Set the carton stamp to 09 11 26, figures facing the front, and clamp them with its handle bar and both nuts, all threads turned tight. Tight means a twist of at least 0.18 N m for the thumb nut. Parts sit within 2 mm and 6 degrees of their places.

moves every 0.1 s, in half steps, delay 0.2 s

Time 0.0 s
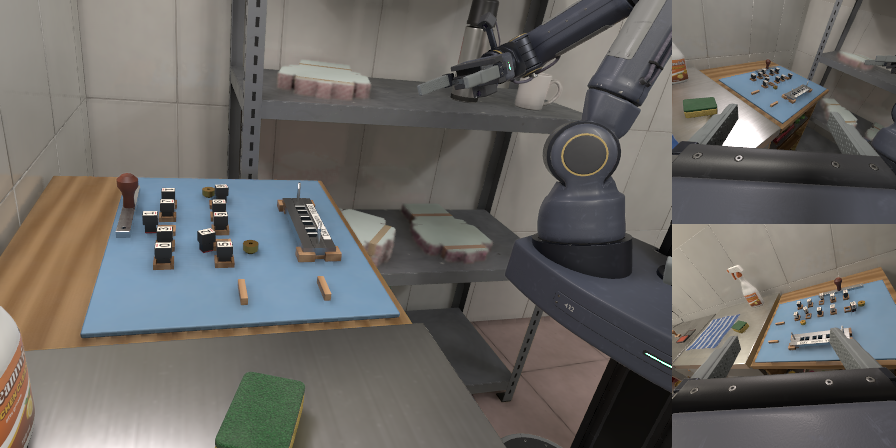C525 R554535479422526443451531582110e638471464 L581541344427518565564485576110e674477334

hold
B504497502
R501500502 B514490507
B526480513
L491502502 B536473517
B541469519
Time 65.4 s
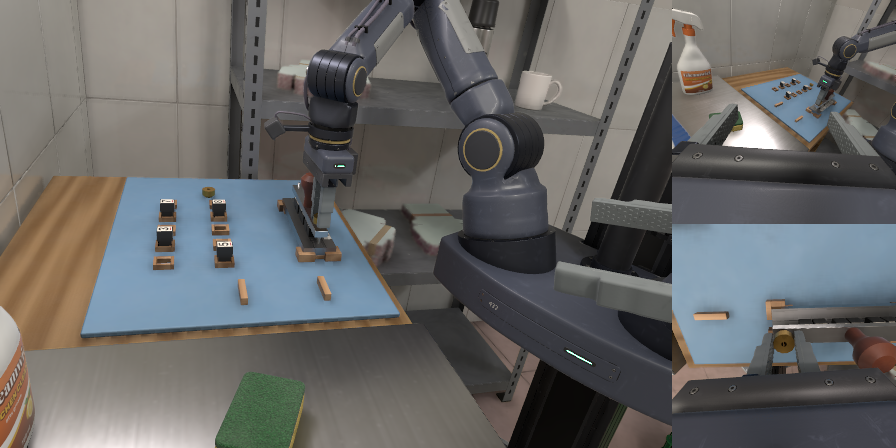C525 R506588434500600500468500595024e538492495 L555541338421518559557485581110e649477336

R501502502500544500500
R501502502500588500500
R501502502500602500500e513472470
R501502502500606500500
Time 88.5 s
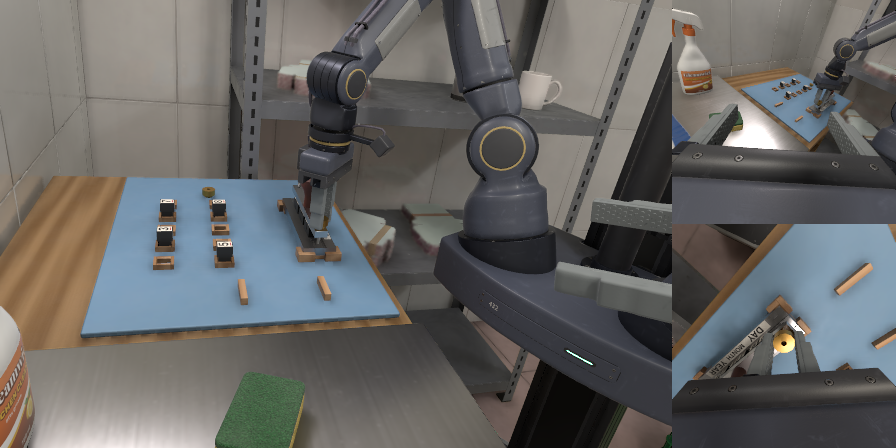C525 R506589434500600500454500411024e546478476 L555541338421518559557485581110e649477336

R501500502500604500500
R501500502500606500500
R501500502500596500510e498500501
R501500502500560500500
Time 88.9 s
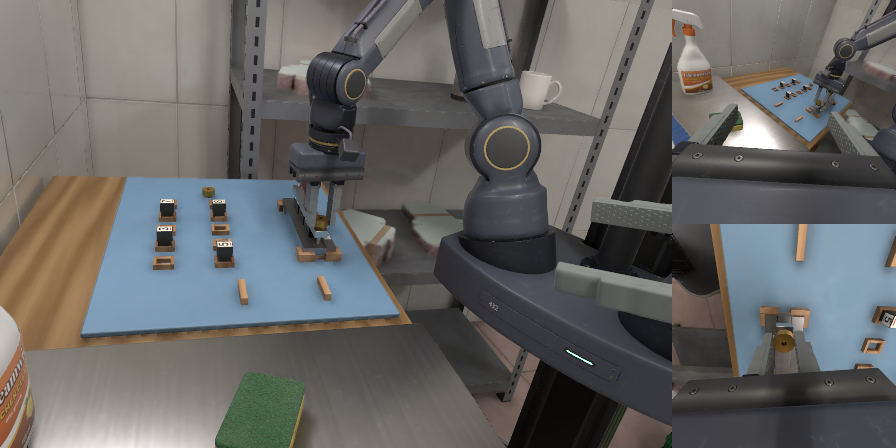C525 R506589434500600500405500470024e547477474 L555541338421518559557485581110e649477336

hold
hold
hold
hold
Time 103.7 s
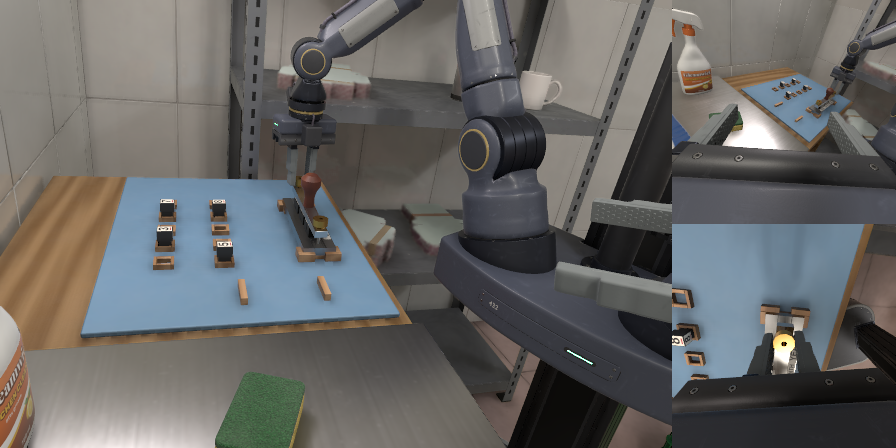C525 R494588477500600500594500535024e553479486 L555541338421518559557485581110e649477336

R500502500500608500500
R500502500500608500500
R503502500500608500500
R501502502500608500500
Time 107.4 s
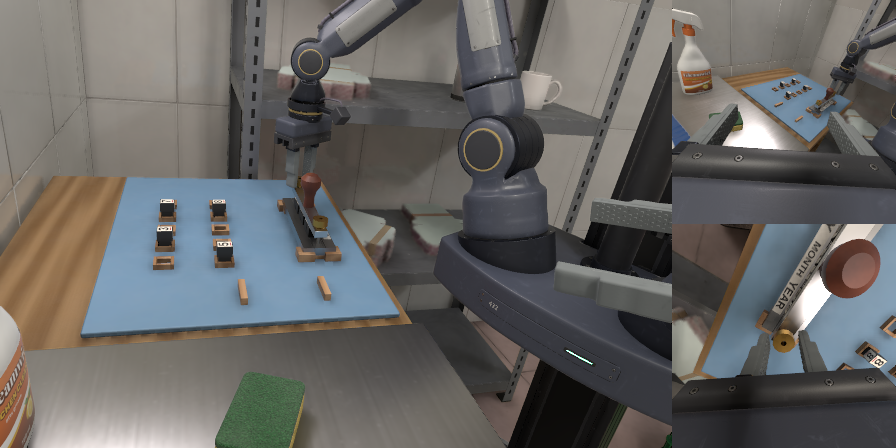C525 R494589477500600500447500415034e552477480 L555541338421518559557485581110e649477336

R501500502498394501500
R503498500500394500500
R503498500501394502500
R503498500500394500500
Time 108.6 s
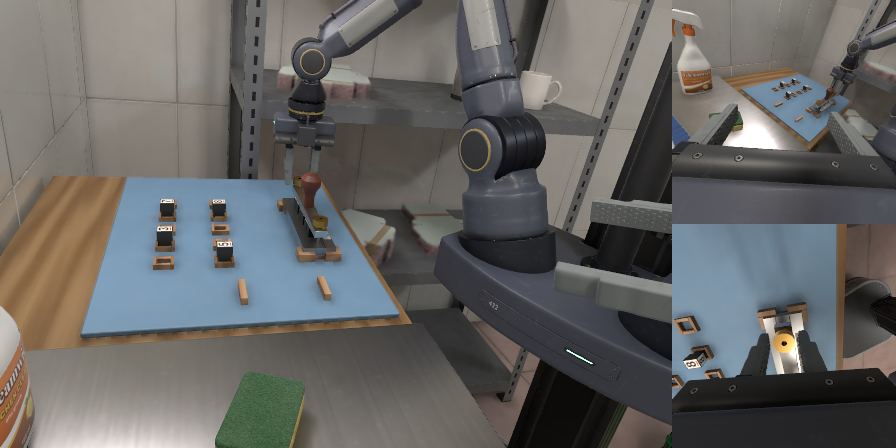C525 R494589477500600499596500527034e553479485 L555541338421518559557485581110e649477336

R503500500500402500500
R501498502500440500500
R503498500500480500500
hold
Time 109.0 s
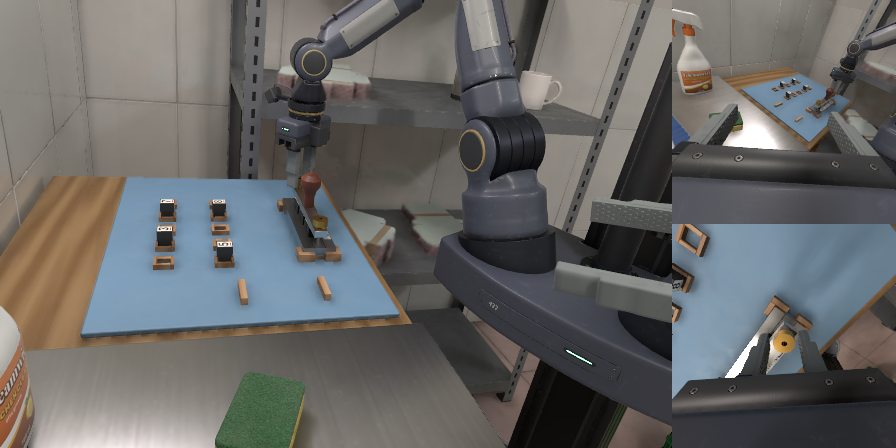C525 R494589477500600500548500588034e554481489 L555541338421518559557485581110e649477336

R501498502500500500486
R501498502
hold
hold
hold
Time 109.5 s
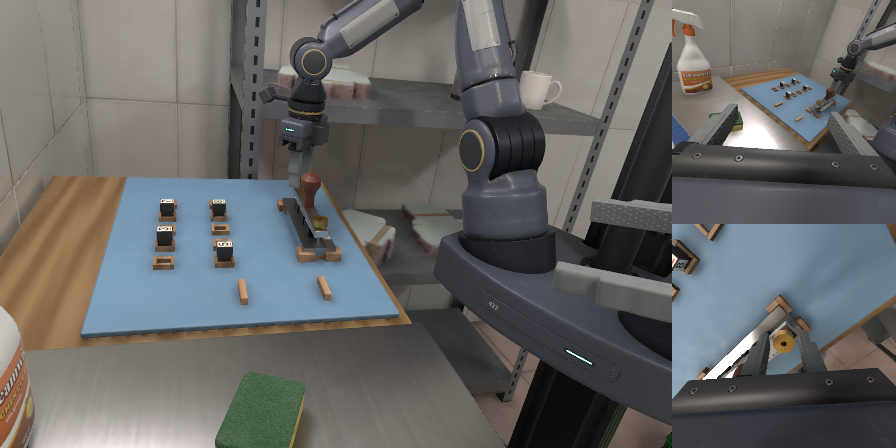C525 R494588477500600500540500592034e554481490 L555541338421518559557485581110e649477336

hold
hold
R503500500500500500495
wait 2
R503500500500546500500
R503500500500590500500
R503500500500606500500
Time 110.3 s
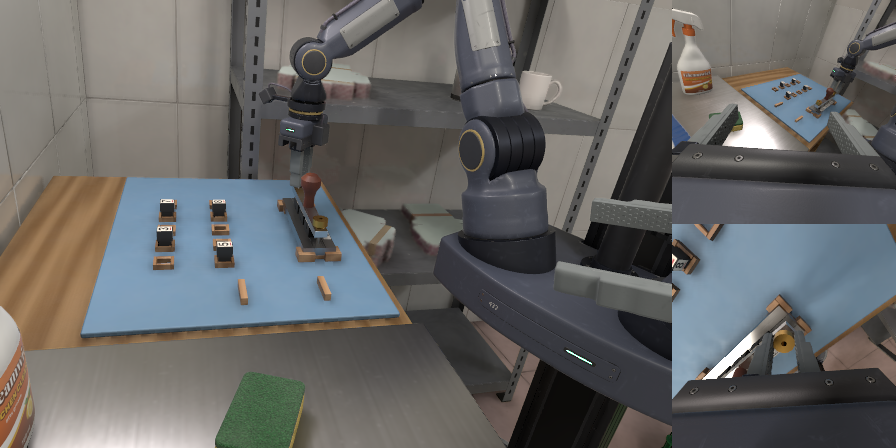C525 R494589477500600500540500592024e554481490 L555541338421518559557485581110e649477336

R502500499500606500500e497494490
R502500499500606500500
R502500499500608500500
R502500499500604500500
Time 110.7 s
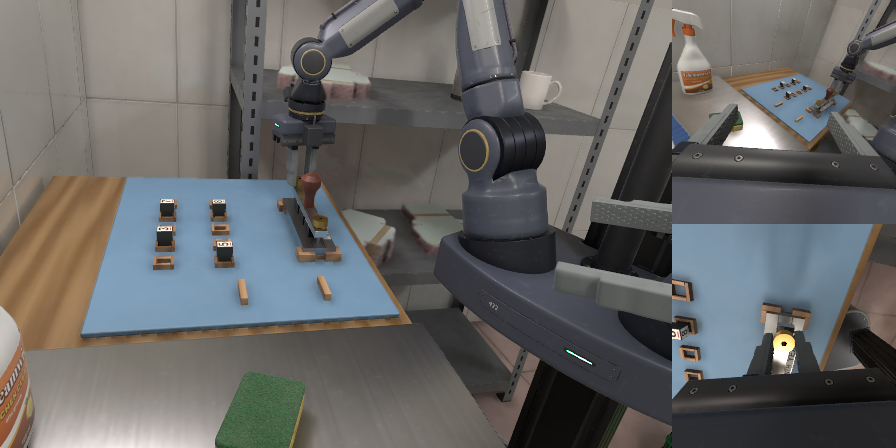C525 R494589477500600500591500542024e553479486 L555541338421518559557485581110e649477336

R502500499500604500500
R502500499500608500500
R500500500500606500500
R500500500500606500500e500500500
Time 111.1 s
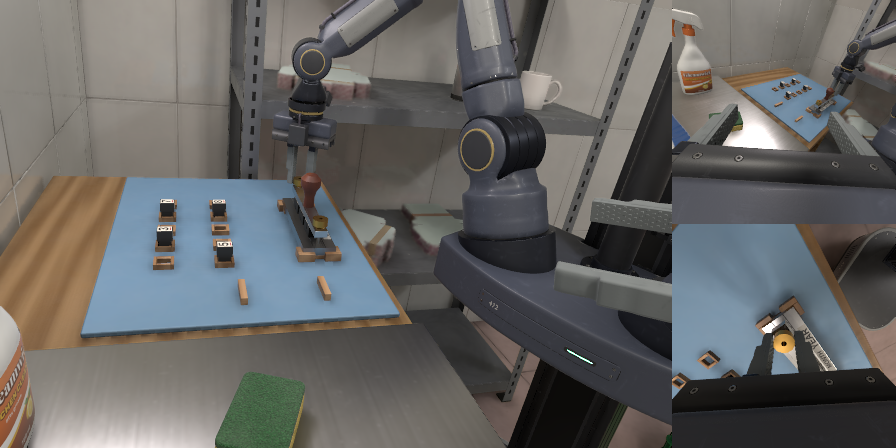C525 R494589477500600500593500463024e552478483 L555541338421518559557485581110e649477336

R500500500500606500500
R503500500500608500500
R503500500500606500500
R503500500500608500500
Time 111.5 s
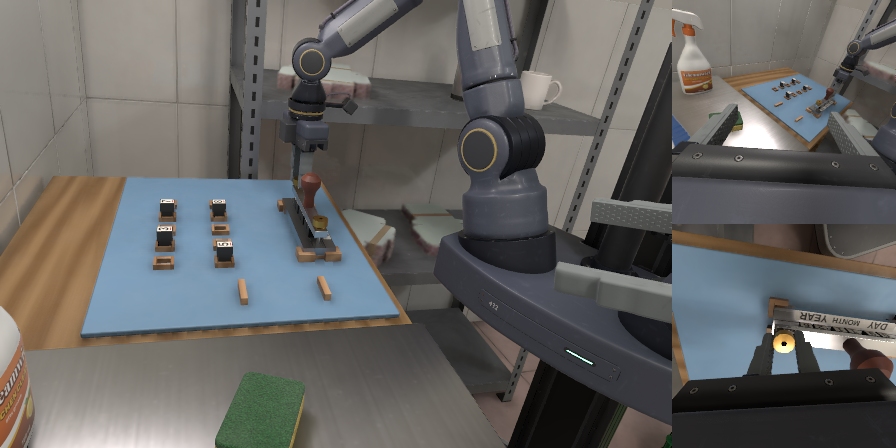C525 R494589477500600500538500407024e552478482 L555541338421518559557485581110e649477336

R501500502500608500500
R501500502500608500500
R501500502500606500500
R501500502500606500500
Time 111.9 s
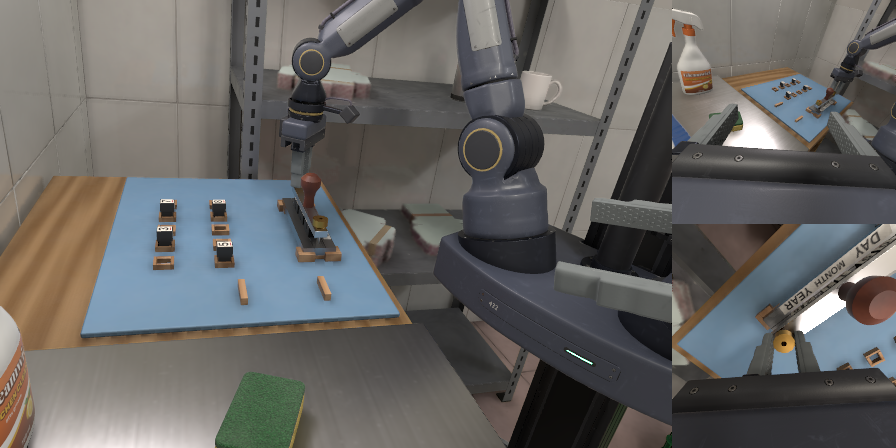C525 R494589477500600500459500409024e552477480 L555541338421518559557485581110e649477336

R501500502500608500500e500500503
R501500502500606500500
R501500502500608500500
R501500502500608500500
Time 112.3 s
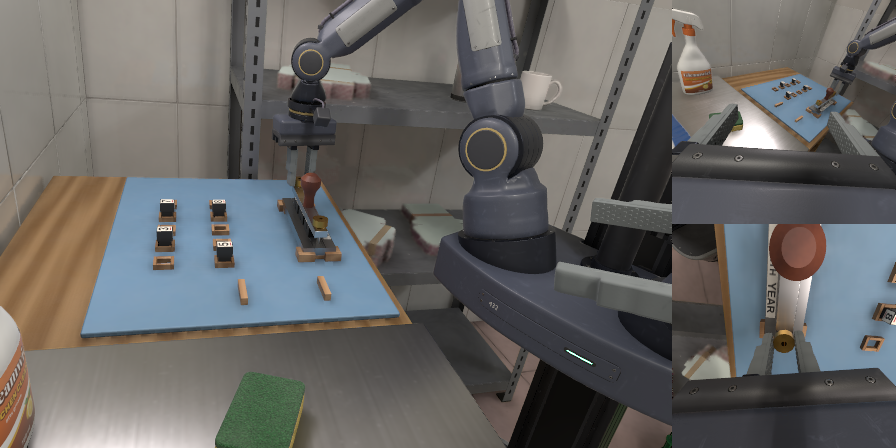C525 R494589477500600500403500475024e552477480 L555541338421518559557485581110e649477336

R503500500498604501500
R503500500500608500500
R503500500500600500510
R503500500500562500500
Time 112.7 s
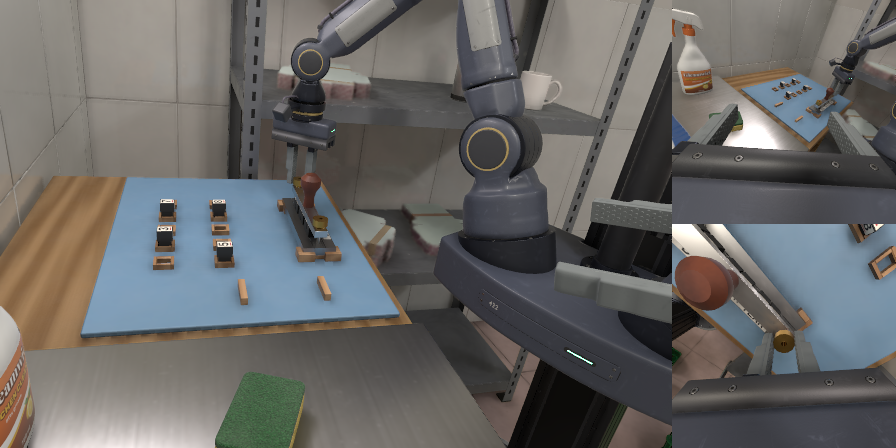C525 R494589477500600500410500544024e551477479 L555541338421518559557485581110e649477336

hold
hold
hold
R501498502
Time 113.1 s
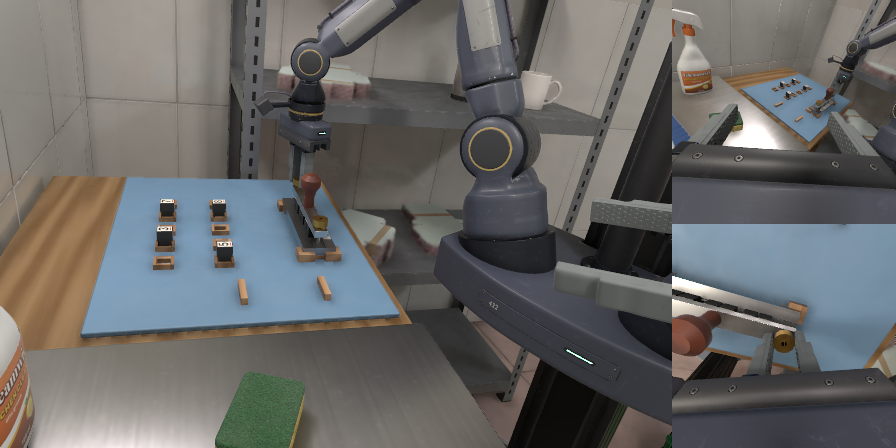C525 R494589477500600500441500581031e551476478 L555541338421518559557485581110e649477336

hold
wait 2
R503498500498456501500
R503498500498410501500
R501498502500396500500e502504509
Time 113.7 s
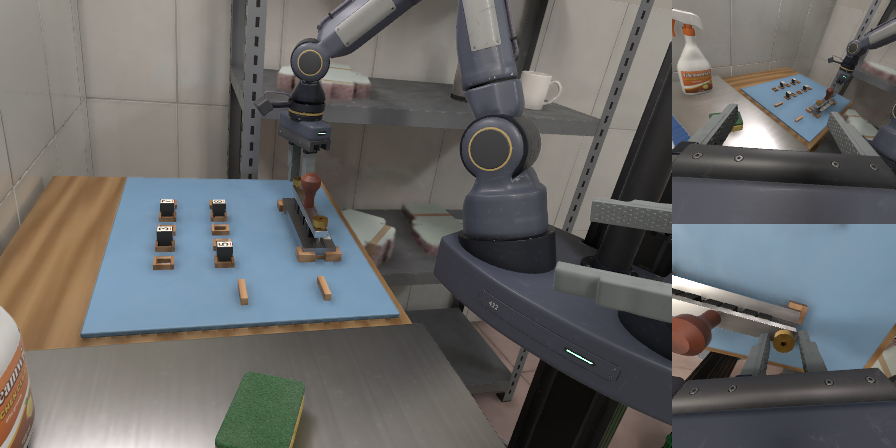C525 R494589477500600500437500578034e551476478 L555541338421518559557485581110e649477336

R500500500500394500500
R501500502500394500500
R503498500501392502500
R503498500500394500500
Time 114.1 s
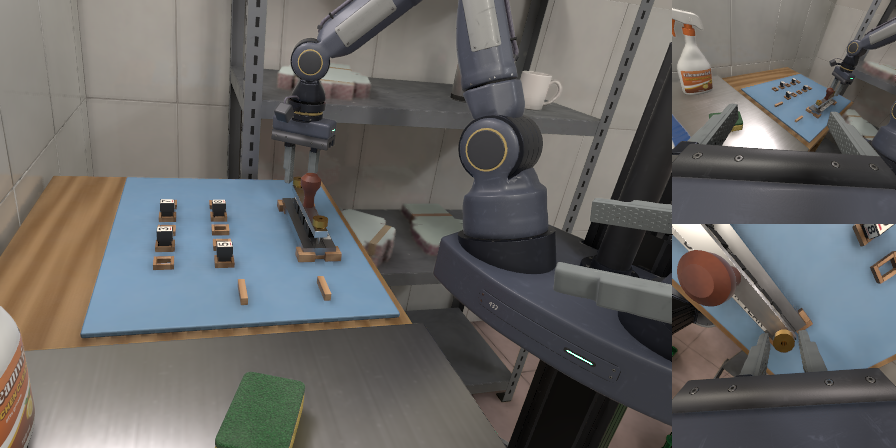C525 R494589477500600500402500521034e551477479 L555541338421518559557485581110e649477336

R503498500500394500500
R501498502500392500500
R501498502500392500500e503502510
R502500499500394500500
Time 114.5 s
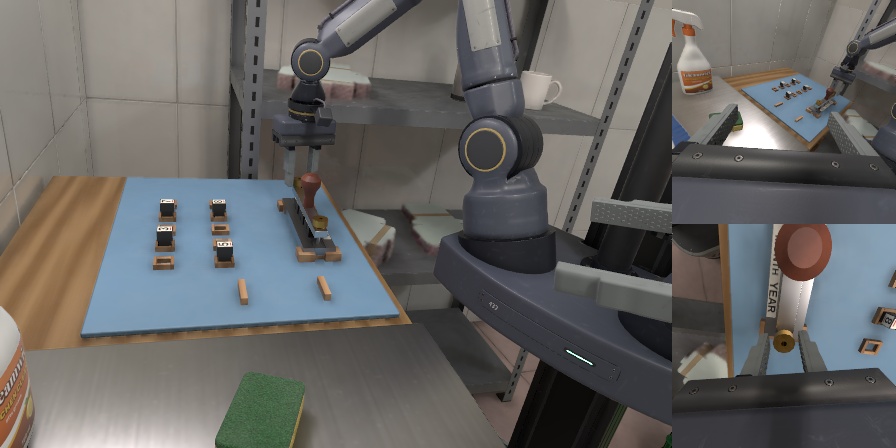C525 R494589477500600500417500444034e552477480 L555541338421518559557485581110e649477336

R503500500500394500500
R503498500500392500500
R503498500500394500500
R501498502500394500500
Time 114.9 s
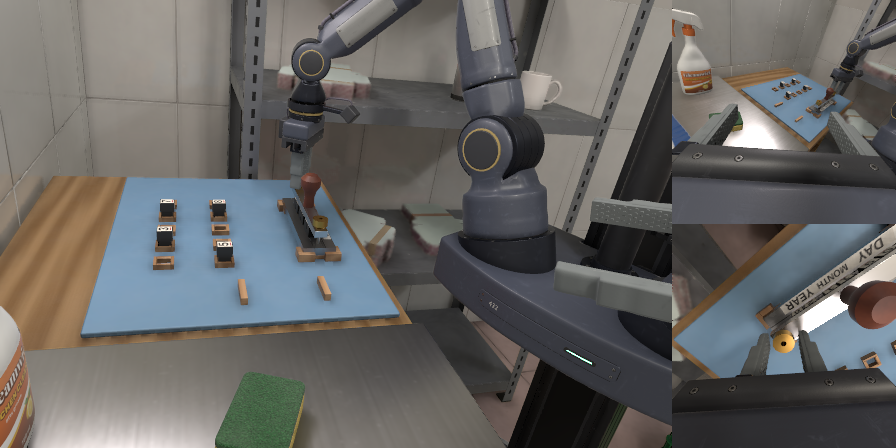C525 R494589477500600500484500401034e552477481 L555541338421518559557485581110e649477336

R501500502500392500500e501504512
R503500500500394500500
R503498500500394500500
R502498499500394500500
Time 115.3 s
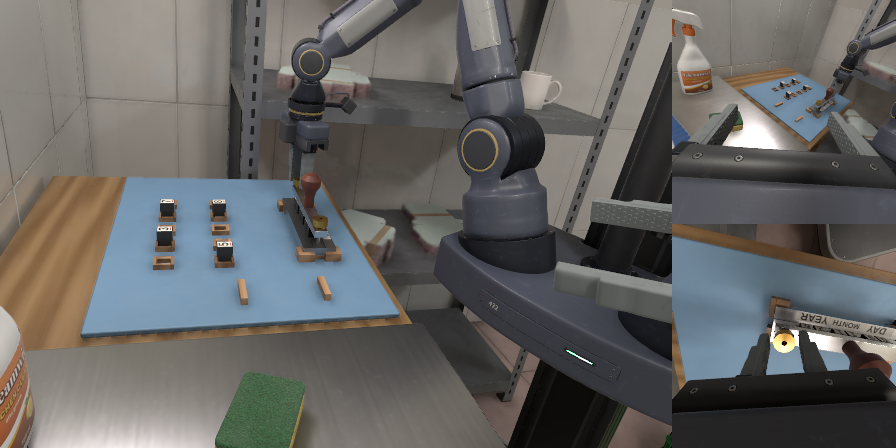C525 R494589477500600500560500420034e552478482 L555541338421518559557485581110e649477336

R501498502500396500500e502504513
R501498502498394501500
R501500502498392501500
R502500499500392500500
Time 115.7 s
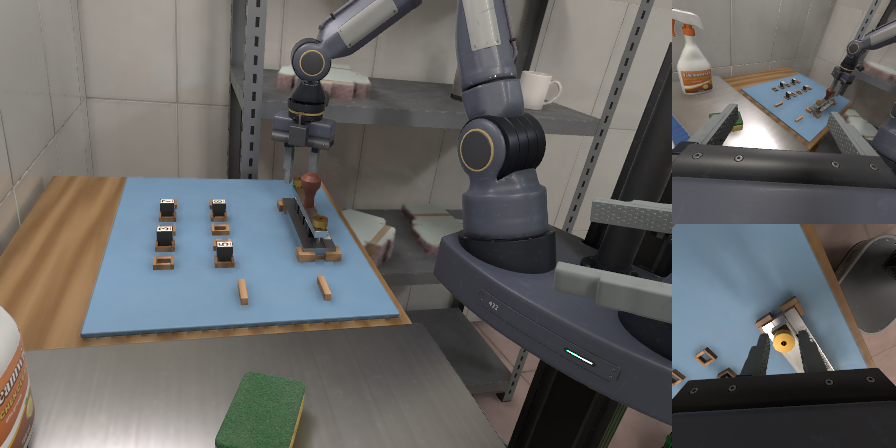C525 R494589477500600500599500487034e552478484 L555541338421518559557485581110e649477336

R503498500501394502500e505508516
R503498500501394502500
R503498500500402500500
R503498500500436500500
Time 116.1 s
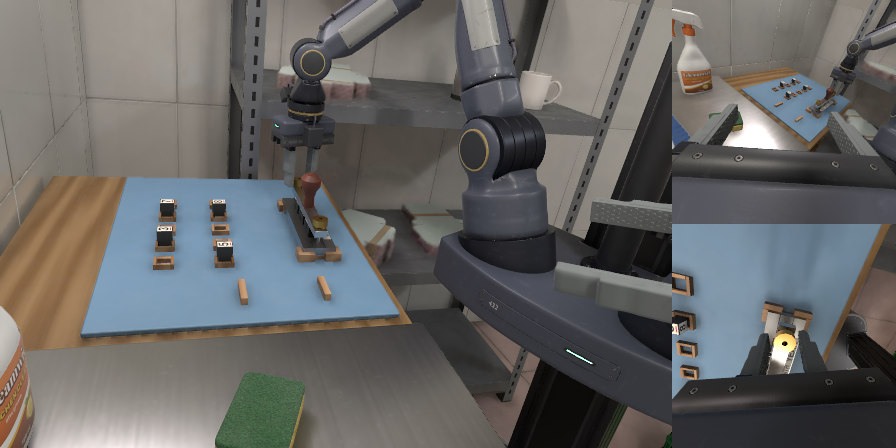C525 R494589477500600500577500563034e553480488 L555541338421518559557485581110e649477336

hold
hold
R501500502500500500486
hold
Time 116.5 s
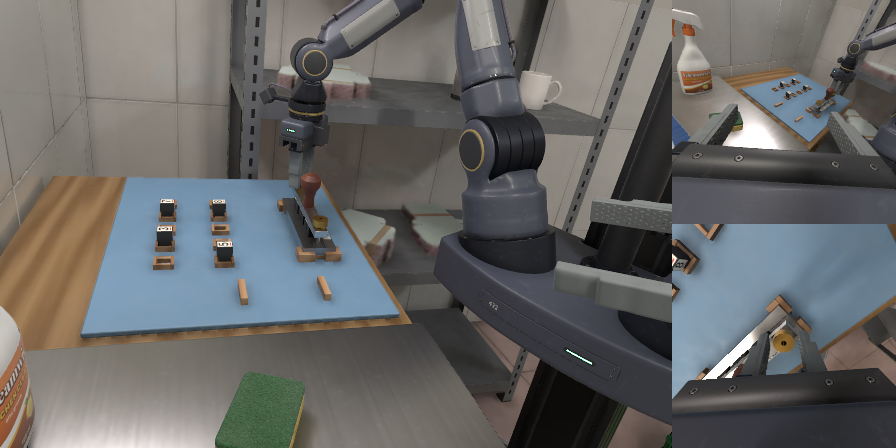C525 R494589477500600500540500592034e554481490 L555541338421518559557485581110e649477336

hold
R502498499
hold
hold
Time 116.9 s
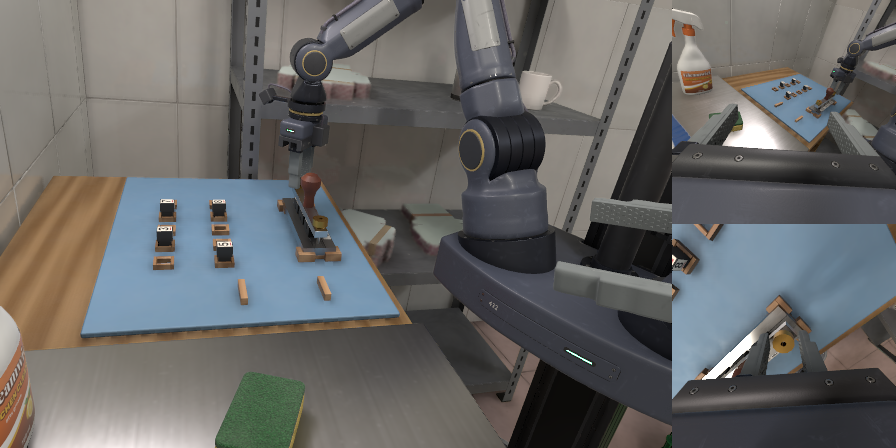C525 R494589477500600500539500592028e554481490 L555541338421518559557485581110e649477336

hold
R503498500500502500495
hold
hold
R503498500500544500500
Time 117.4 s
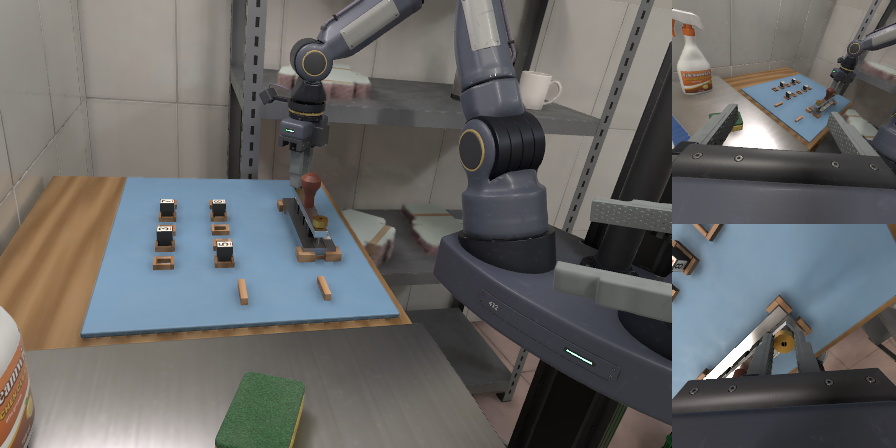C525 R494589477500600500540500592024e554481490 L555541338421518559557485581110e649477336

R502498499500588500500
R502498499500606500500
R502498499500608500500
R502498499500604500500
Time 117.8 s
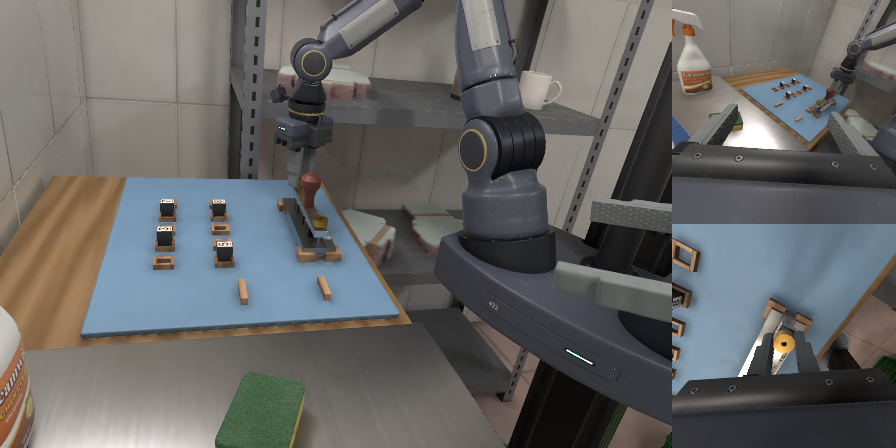C525 R494589477500600500575500566024e553480488 L555541338421518559557485581110e649477336

R502498499500604500500e500498493
R502498499500606500500
R503498500500606500500
R503498500500606500500
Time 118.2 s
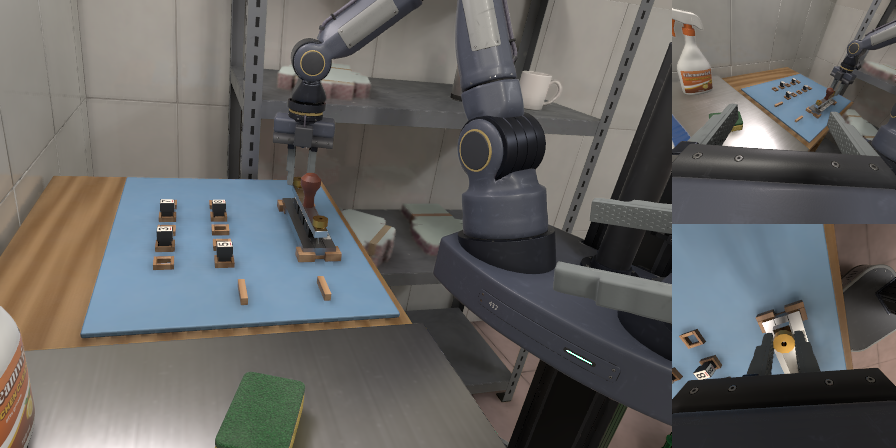C525 R494589477500600500600500493024e553479485 L555541338421518559557485581110e649477336

R503498500500606500500
R502498499500608500500
R500498500500606500500
R500498500500608500500
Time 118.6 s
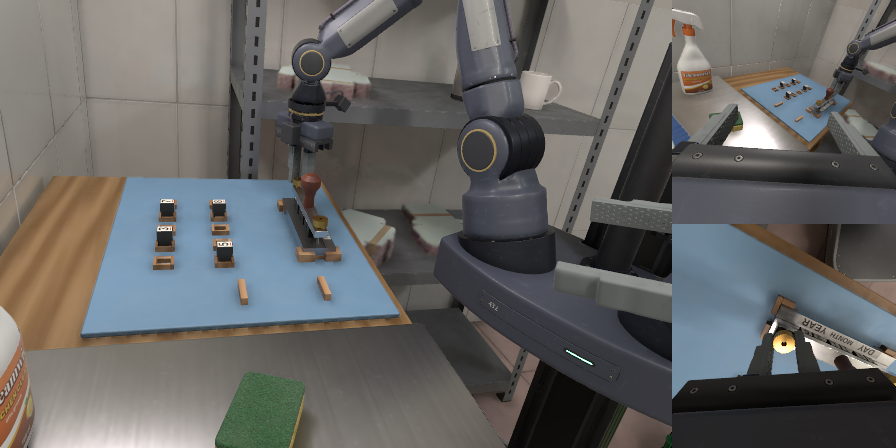C525 R494589477500600500564500423024e552478482 L555541338421518559557485581110e649477336

R501498502500606500500e500498500
R501498502500606500500
R501498502500606500500
R501498502500606500500
